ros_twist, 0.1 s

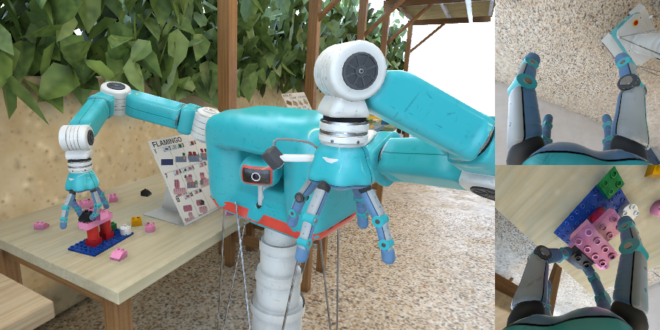R 455 -311 101, -2 1 -100, -40 92 2, 25, tips 0 -19 122, 76 0 122, 0 20 122, -75 0 122. L 403 432 274, 0 0 -100, 0 -100 0, 126, tips 0 73 123, 73 0 123, 0 -73 123, -73 0 123. Base. Camera 811 675 482, -68 -69 -24, -71 70 1

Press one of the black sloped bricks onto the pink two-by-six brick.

right_twist: {linear: {x: 0.000, y: 0.000, z: -0.020}, angular: {x: 0.00, y: 0.00, z: 0.00}}
right_gripper: {position: 0.010}
right_thumb: {thumb_x: 0.000, thumb_y: 0.000, thumb_z: 0.000}
right_index: {index_x: 0.000, index_y: 0.000, index_z: 0.000}
right_middle: {middle_x: 0.000, middle_y: 0.000, middle_z: 0.000}
right_ring: {ring_x: 0.000, ring_y: 0.000, ring_z: 0.000}
left_twist: {linear: {x: 0.000, y: 0.000, z: 0.000}, angular: {x: 0.00, y: 0.00, z: 0.00}}
left_gripper: {position: 0.126}
left_thumb: {thumb_x: 0.000, thumb_y: 0.000, thumb_z: 0.000}
left_index: {index_x: 0.000, index_y: 0.000, index_z: 0.000}
left_middle: {middle_x: 0.000, middle_y: 0.000, middle_z: 0.000}
left_ring: {ring_x: 0.000, ring_y: 0.000, ring_z: 0.000}
cmd_vel: {linear: {x: 0.000, y: 0.000}, angular: {z: 0.00}}
